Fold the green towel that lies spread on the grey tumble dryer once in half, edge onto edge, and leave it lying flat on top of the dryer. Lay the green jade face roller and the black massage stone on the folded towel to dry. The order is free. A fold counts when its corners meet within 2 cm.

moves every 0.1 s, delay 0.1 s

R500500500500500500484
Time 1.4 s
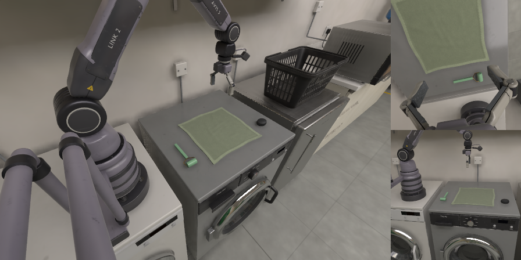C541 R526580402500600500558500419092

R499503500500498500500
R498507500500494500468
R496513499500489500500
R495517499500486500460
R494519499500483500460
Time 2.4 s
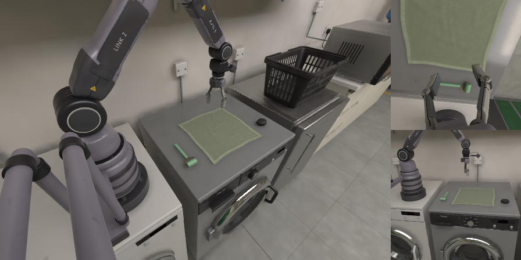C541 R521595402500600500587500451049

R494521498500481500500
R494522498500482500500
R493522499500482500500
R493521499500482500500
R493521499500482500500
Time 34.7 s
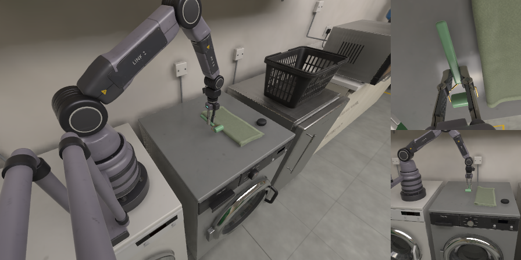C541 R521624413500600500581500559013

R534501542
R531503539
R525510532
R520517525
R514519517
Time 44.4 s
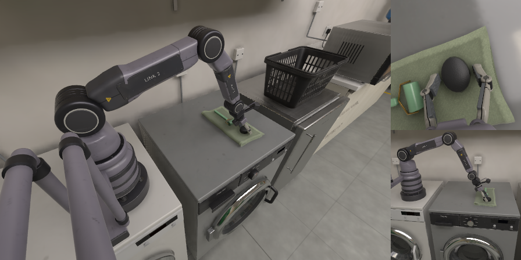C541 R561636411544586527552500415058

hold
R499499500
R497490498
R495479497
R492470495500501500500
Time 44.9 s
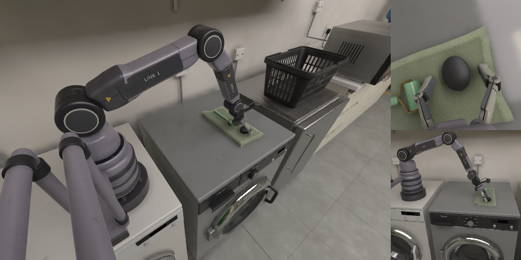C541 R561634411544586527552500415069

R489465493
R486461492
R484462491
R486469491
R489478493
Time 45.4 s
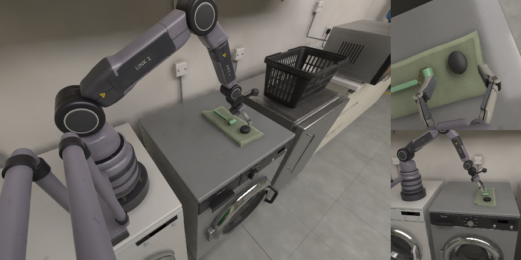C541 R554614407544586527552500414069

R495489497
hold
R500500500
hold
hold
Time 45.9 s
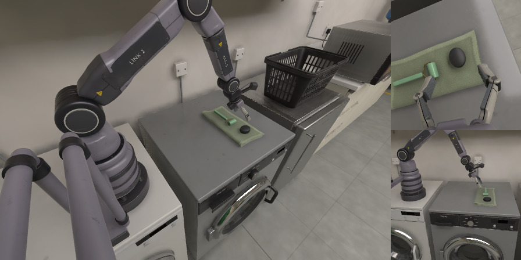C541 R552610405544586527552500414069

hold
hold
hold
hold
hold
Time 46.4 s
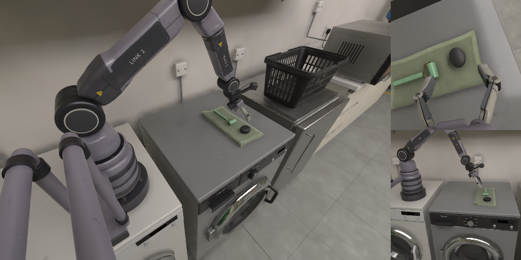C541 R552610405544586527552500414069

done
